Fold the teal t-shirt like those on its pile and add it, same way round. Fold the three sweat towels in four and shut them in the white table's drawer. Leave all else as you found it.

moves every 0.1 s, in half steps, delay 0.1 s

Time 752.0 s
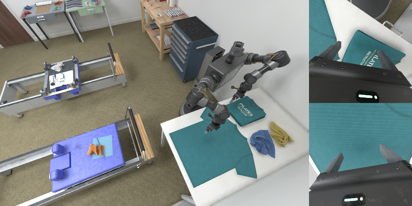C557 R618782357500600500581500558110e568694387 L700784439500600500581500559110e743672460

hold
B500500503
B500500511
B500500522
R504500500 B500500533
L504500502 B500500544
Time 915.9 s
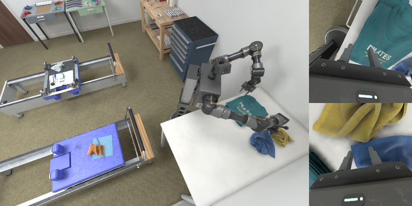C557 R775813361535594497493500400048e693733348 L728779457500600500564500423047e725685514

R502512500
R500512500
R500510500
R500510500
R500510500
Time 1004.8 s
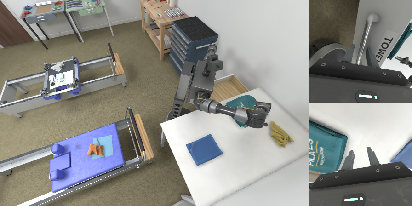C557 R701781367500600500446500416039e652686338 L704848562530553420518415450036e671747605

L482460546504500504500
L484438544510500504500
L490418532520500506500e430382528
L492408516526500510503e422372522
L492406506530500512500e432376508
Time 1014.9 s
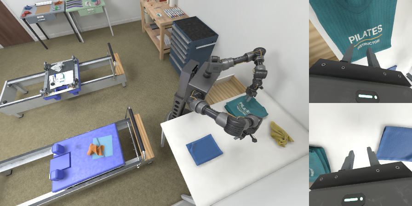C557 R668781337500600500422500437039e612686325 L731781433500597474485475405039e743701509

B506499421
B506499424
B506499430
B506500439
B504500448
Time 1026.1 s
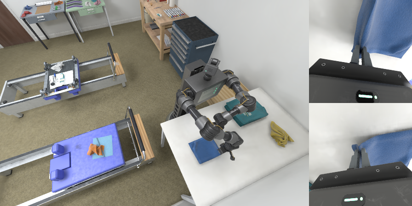C557 R640804314500600498408500460008e585706326 L625804349503600493408500461008e672709381

R496436498 L498434500498500498500
R498434498 L498434500498502498500
R498434498498504500500e490454516 L500436500498504500500
R500434498498506500500e492454518 L502434500498504500500
R502436500500508500500e496458518 L506434502498506500500
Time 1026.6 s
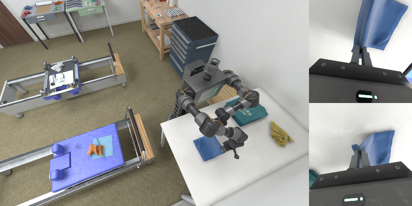C557 R639787313501600497407500462008e582694329 L624787349504599491407500463008e672698384

R504434500500508500500 L510434504498508500500
R504436500500508500500 L514436504500508500500e510446526
R506436500500508500500 L516436504500508500500e506436534
R508438500500508500500 L520438506500510500500e510440536
R506438500500512500500 L524440506498512500500
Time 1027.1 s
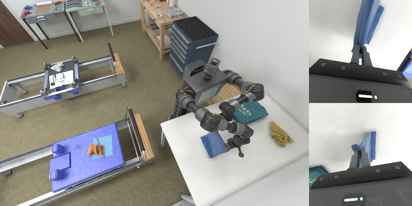C557 R640770313501600497405500469008e581684333 L627770350504599489405500469008e674684391

R506446500500518500500 L526446506498518500500
R506454500498524500500 L528454506500524500500
R504462502498528502500e510474522 L530460504500528500500
R504462504498530500500e510470524 L534462504500530500500
R504464504500530500500e510476522 L542464506500530500500
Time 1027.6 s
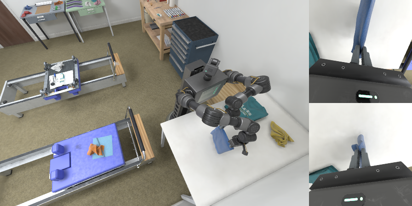C557 R641757313500600496401499485008e583677339 L634756351502599488401500486008e680674398

R504466506500532500500e510482518 L546466506500530500500
R504470506498532502500e510482520 L548468504498530500500
R504472506498530500500e510478522 L550470502498530500500
R504474506500530500500e510482520 L552474504500530500500
R506476508500530500500e510484520 L552476504500530500500
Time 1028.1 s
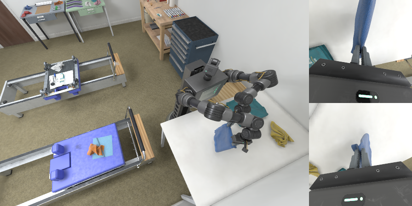C557 R642748315499600495401499513008e585672344 L645748352498599487401500513007e691668405

R506480508498530500500e512486518 L550480502500530500500
R508482508498530500500e514490516 L550484502500530500500
R510484510500530500500e516494514 L550484502500530498500e538498520
R514486512500530500500e520492518 L552484502500530498500
R518486512500530500500e524490522 L554484500500530500500
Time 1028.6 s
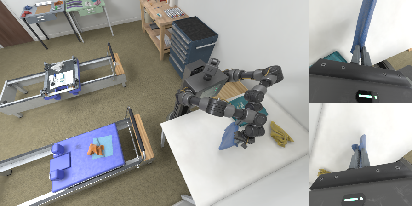C557 R644743317498600496408500539008e588668349 L659743353495599487408500539007e701666412

R520484514500532500500 L556484500500530500500
R524486518498530502500 L556486500500530500500
R526488520498530502500 L558488498500530500500
R530490520500530500500e532496526 L560488496500530500500
R532490522500532500500 L562488496500530498500
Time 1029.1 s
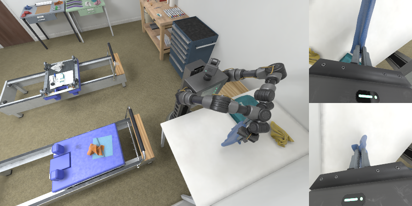C557 R650739322496600496421499562008e595668354 L673739353491599489422500562007e709665418

R534490524500532500500 L562490496500532498500
R536492528500530500500e538504530 L562492494502532500500
R538494528500530500500e538504532 L564494492502530500500
R538496526498528500500e538506530 L562494492500530498500
R534498522498524500500e532506526 L550496494498524498500
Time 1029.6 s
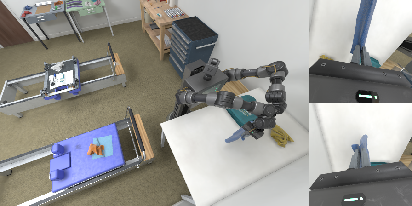C557 R659737328495600498441499581008e604668362 L689737351489599492441500581007e711664421

R524498518500518500500e524504520 L536498496500518498500
R512498510 L520498498500510500500
hold
L498500500
hold
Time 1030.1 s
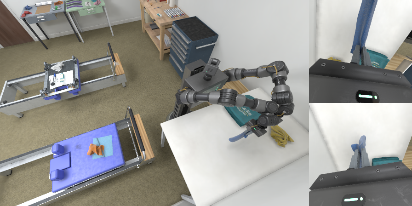C557 R664737332495600498452499588008e610669366 L698736350488599493452500588007e712664421

hold
hold
hold
hold
L500500500500502500500
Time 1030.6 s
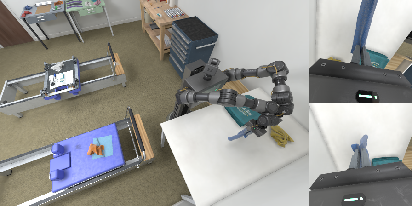C557 R664737332495600498452499588008e610669366 L697736350488599493452500588007e712664421

hold
hold
hold
hold
hold
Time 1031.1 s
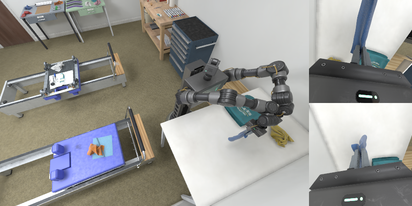C557 R664737332495600498452499588008e610669366 L698736350488599493453500588007e712664421

hold
hold
hold
hold
hold
